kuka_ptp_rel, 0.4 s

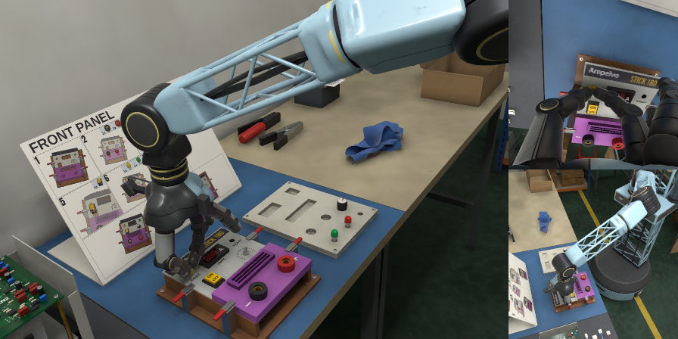R joints -37 71 -49 65 50 65 95, 891 195 75, -1 -3 -100, -28 -96 3, 0, tips 0 -14 176, 30 113 166, 0 10 178, -30 113 166. Torso joints 548. Camera 592 814 621, 23 -85 -48, -97 -22 -7

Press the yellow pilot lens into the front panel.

PTP_REL {A1 -2.65, A2 -3.50, A3 -2.64, A4 7.51, A5 1.42, A6 -0.39, A7 2.30}
GRIP(9.1)
SET_thumb({thumb_x 0.0, thumb_y -6.2, thumb_z 0.1})
SET_index({index_x 0.0, index_y 5.2, index_z -4.0})
SET_middle({middle_x 0.0, middle_y 7.2, middle_z 0.1})
SET_ring({ring_x 0.0, ring_y 5.4, ring_z -4.3})
SET_torso({t1 1.3})
